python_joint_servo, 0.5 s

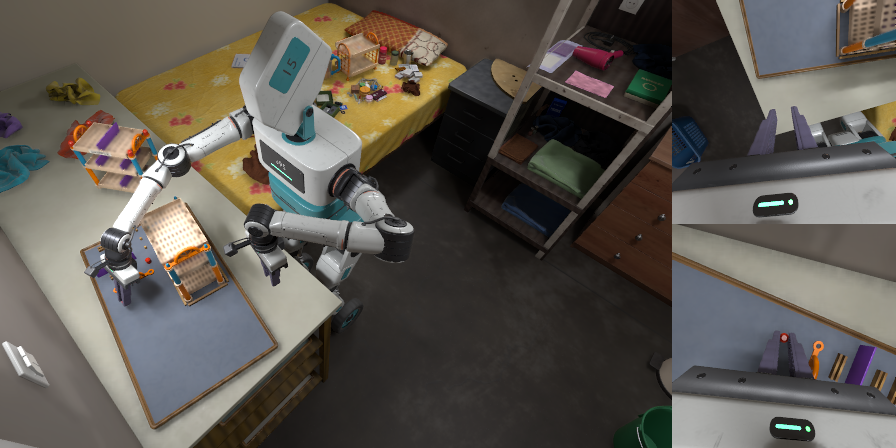R joints 86 10 -103 37 -89 61 23, 716 -154 51, 33 3 -94, 10 -100 0, 15. L joints 137 49 -117 115 -60 88 49, 380 220 262, 0 0 -100, -15 -99 0, 27. Torso joints 348. Base. Camera 650 701 1218, -44 -41 -80, -70 71 3
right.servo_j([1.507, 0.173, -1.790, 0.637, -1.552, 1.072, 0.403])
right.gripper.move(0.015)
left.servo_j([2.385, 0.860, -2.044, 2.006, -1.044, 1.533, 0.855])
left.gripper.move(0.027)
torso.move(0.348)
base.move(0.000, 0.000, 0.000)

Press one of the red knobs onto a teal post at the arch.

right.servo_j([1.688, 0.155, -1.824, 0.799, -1.516, 1.210, 0.627])
right.gripper.move(0.000)
